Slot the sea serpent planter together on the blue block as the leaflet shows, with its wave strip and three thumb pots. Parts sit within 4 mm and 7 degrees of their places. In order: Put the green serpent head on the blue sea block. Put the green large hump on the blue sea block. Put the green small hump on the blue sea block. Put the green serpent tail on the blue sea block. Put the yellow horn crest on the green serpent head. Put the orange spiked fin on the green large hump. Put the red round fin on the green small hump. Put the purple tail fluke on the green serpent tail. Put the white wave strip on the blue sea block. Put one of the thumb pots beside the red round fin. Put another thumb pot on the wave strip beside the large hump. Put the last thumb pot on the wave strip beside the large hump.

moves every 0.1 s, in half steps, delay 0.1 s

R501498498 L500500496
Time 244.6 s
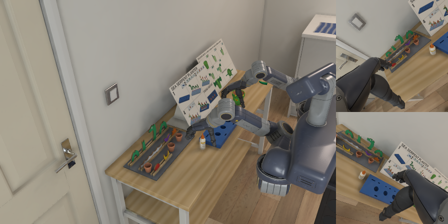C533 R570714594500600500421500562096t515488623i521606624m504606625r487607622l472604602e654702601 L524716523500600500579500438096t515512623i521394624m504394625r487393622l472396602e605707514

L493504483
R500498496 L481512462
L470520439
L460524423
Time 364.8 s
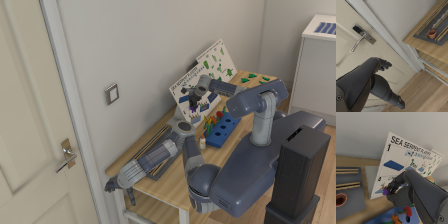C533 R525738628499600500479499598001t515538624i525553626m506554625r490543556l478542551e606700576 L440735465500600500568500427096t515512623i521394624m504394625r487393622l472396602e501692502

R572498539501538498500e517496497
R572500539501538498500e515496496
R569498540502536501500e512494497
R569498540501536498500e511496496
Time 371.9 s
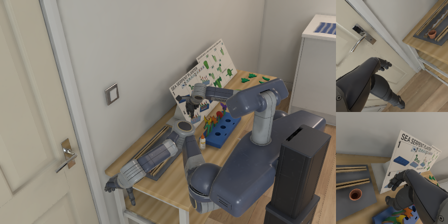C533 R512743610500600501473499596022t515528624i524565625m507565625r490541566l478539559e598701576 L441735465500600500568500427096t515512623i521394624m504394625r487393622l472396602e501692502

R418498436500466500500e449502500
R418498436500464500500e447502499
R419500434499464502500e446504496
R421500435499464502500e443502494
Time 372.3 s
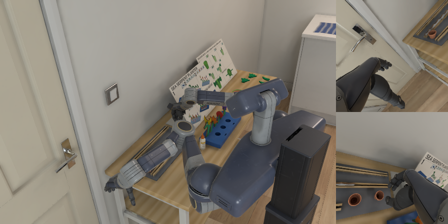C533 R494743596500600501448499586022t515528624i524565625m507565625r490541566l478539559e587701576 L440735465500600500568500427096t515512623i521394624m504394625r487393622l472396602e501692502

R422506436500466500500
R421520437500466500500
R426538442500468500500
R435554446500472500500e450526484
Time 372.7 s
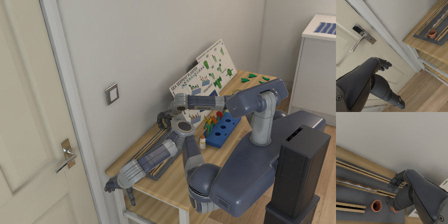C533 R477748582500600500428500569022t515528624i524565625m507565625r490541566l478539559e574704573 L440735465500600500568500427096t515512623i521394624m504394625r487393622l472396602e501692502

R443564452499474502500
R449564458499478502500
R461554466500482500500
R474538476502488501500
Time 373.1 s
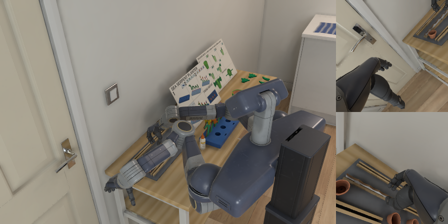C533 R465761573501600500417501556022t515528624i524565625m507565625r490541566l478539559e565711569 L440735465500600500568500427096t515512623i521394624m504394625r487393622l472396602e501692502

R486520487501492503500
R495506496
R501500498
hold
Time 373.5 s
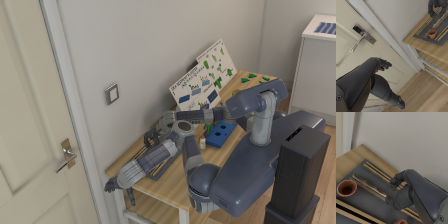C533 R463764571500600500415500553022t515528624i524565625m507565625r490541566l478539559e564713568 L440735465500600500568500427096t515512623i521394624m504394625r487393622l472396602e501692502

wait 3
R503500499
R504500500
hold
hold
R501498498
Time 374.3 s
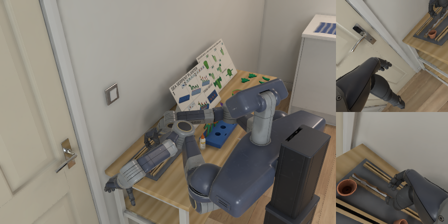C533 R463764572500600500415500553022t515528624i524565625m507565625r490541566l478539559e564713569 L440735465500600500568500427096t515512623i521394624m504394625r487393622l472396602e501692502

R501502498
R501518498
R503534499500502500500e497512496
R503536499
R501530498
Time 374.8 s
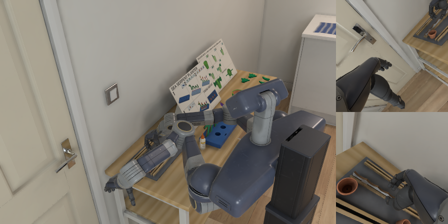C533 R463769572500600500416500554022t515528624i524565625m507565625r490541566l478539559e564715568 L440735465500600500568500427096t515512623i521394624m504394625r487393622l472396602e501692502

R501516498
hold
hold
Rt500504500i500496500m500495500
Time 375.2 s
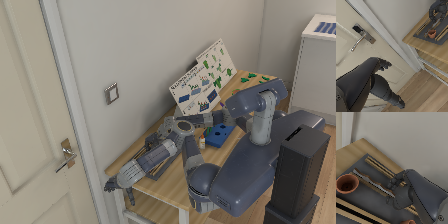C533 R463772572500600500416500554022t515528624i524565625m507565625r490541566l478539559e564717568 L440735465500600500568500427096t515512623i521394624m504394625r487393622l472396602e501692502

hold
R501500498t500504500i500496500m500495500
Rt500503500i500496500m500495500
Rt500503500i500496500m500495500
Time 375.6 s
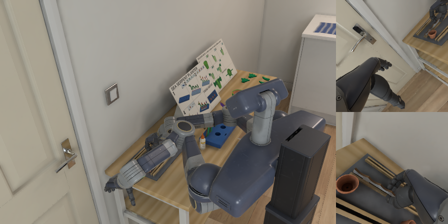C533 R463773571500600500416500554013t516533624i524561625m507559625r490541566l478539559e564717568 L440735465500600500568500427096t515512623i521394624m504394625r487393622l472396602e501692502

Rt499503500i500496500m500495500
Rt499503500i500495500m500495500
Rt500504500i500495500m500499499
Rt500504500i500495500m500500499
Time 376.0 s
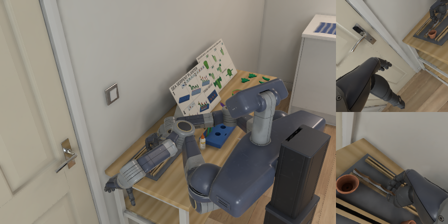C533 R463773572500600500416500554005t515536624i524556626m507556626r490541566l478539559e564717568 L440735465500600500568500427096t515512623i521394624m504394625r487393622l472396602e501692502

Rt500504500i499500500
Rt500504499i499497499m499495499
Rt501509496i498494497m499492497r500500497l501500498
Rt502513494i498491496m499490496
Rt502513495r500500497l501500497
Rr500500497
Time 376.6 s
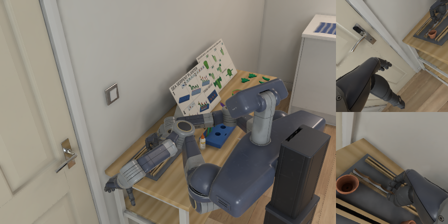C533 R463773572500600500416500554001t515538624i523554625m506554625r490540563l479539557e564717568 L440735465500600500568500427096t515512623i521394624m504394625r487393622l472396602e501692502

Ri499493498l500500498
Rr500500497l500500498
Rr500500497l500500498
hold
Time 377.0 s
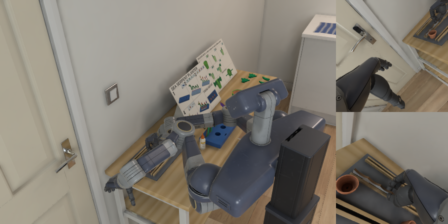C533 R463773572500600500416500554001t515538624i524554625m506554625r490540560l479540554e564717568 L440735465500600500568500427096t515512623i521394624m504394625r487393622l472396602e501692502

R503488499t501513496r500501497l500501498
R503470499
R503460499
R502462496t501514495m500493497r499501499l500501498
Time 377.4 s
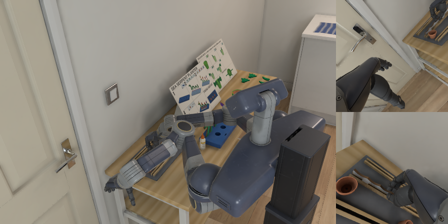C533 R463768572500600500416500554001t515537624i524554625m506554625r490541557l479541552e564715568 L440735465500600500568500427096t515512623i521394624m504394625r487393622l472396602e501692502

R501476498
R500488500
Rm499493497r500502499
hold
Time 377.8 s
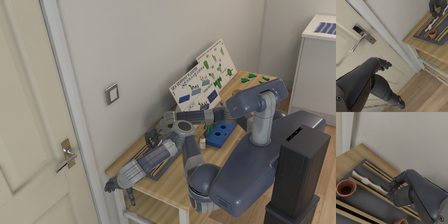C533 R463765572500600500416500554001t515538624i524554625m507554626r490542556l478541551e564713569 L440735465500600500568500427096t515512623i521394624m504394625r487393622l472396602e501692502

hold
R509476500e505486504
R518452504e511472510
R530428512e520464514
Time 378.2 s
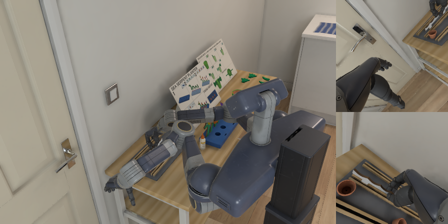C533 R465760572500600500416500554001t515538624i524554625m507554626r490543556l478541551e566710570 L440735465500600500568500427096t515512623i521394624m504394625r487393622l472396602e501692502

R539414517e532464516
R544406519e535460515
R547406518e534456512 Le502500501
R550410520e541458511
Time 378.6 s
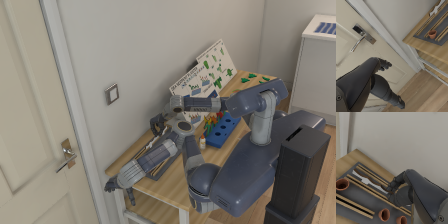C533 R474740576500600500416499554001t515538624i524554625m507554626r490543556l478541551e574701573 L440735465500600500568500427096t515512623i521394624m504394625r487393622l472396602e501692502

R558418523
R572440530500500500500
R587466536
R596484540e588504507
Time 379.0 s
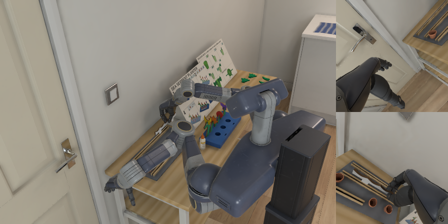C533 R490727583499600501416499554001t515538624i524554625m507554626r490543556l478541551e588697576 L440735465500600500568500427096t515512623i521394624m504394625r487393622l472396602e501692502

R597494543500500500500e590510502
R595498542e587516495
R596500540e588518489
R596498540e580516486
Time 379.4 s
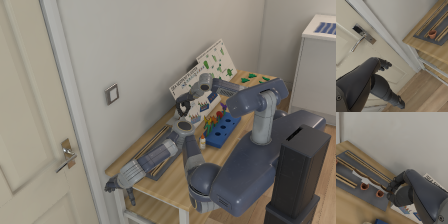C533 R511726593499600501416498554001t515538624i524554625m507554626r490543556l478541551e609700575 L441735465500600500568500427096t515512623i521394624m504394625r487393622l472396602e501692502

R596498540500502500500e574520480
R596500540e574522476
R598500541e569518473
R596498540e560522472
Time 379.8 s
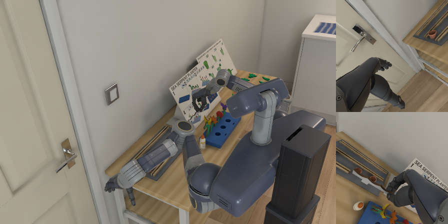C533 R532726603498600501416498554001t515538624i524554625m507554626r490543556l478541551e626704570 L441735465500600500568500427096t515512623i521394624m504394625r487393622l472396602e501692502

R595498542502500501500e558518468
R594502541
R594512539
R585532535
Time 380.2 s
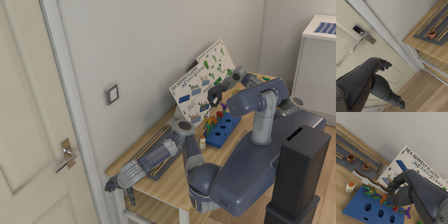C533 R553728613498600502416497554001t515538624i524554625m507554626r490543556l478541551e638710562 L441735465500600500568500427096t515512623i521394624m504394625r487393622l472396602e501692502

R574554531e533536469
R561574525
R552586521
R547590518
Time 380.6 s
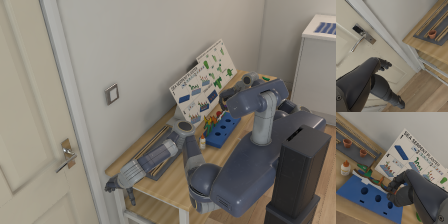C533 R568743619498600502416497554001t515538624i524554625m507554626r490543556l478541551e643720555 L441735465500600500568500427096t515512623i521394624m504394625r487393622l472396602e501692502

R543588516e510548469
R534576512e508536475
R525564508e502530481
R513548502
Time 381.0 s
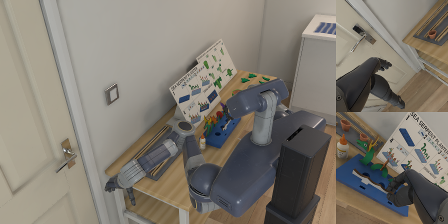C533 R576761623498600502416497554001t515538624i524554625m507554626r490543556l478541551e645729550 L441735465500600500568500427096t515512623i521394624m504394625r487393622l472396602e501692502

R503532499
R499514497
hold
hold
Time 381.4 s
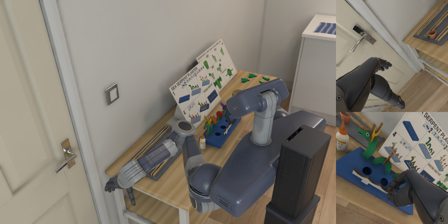C533 R576765623498600502416497554001t515538624i524554625m507554626r490543556l478541551e644731549 L441735465500600500568500427096t515512623i521394624m504394625r487393622l472396602e501692502

R501498498502500501500
hold
R499500497
R497506496504500502500
R497510496
